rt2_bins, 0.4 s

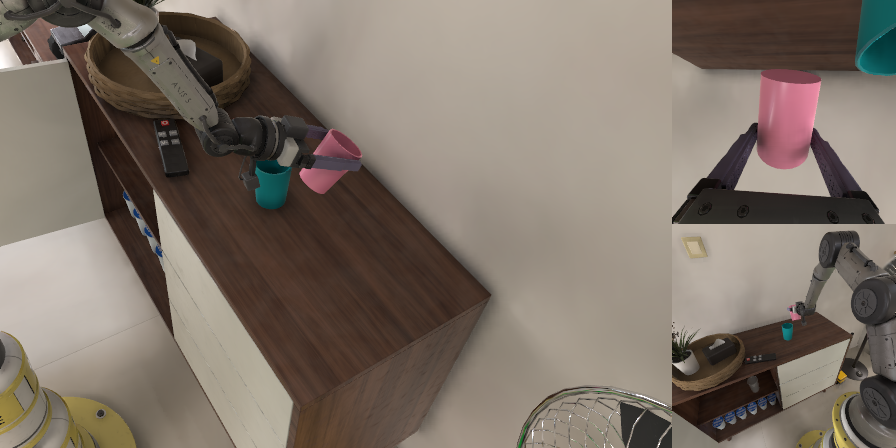R 653 -119 452, 92 -17 -36, 18 98 0, 70. Camera 132 -703 1089, 47 51 -72, 81 -57 13

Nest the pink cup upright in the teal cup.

0 105 156 148 118 74 139 52
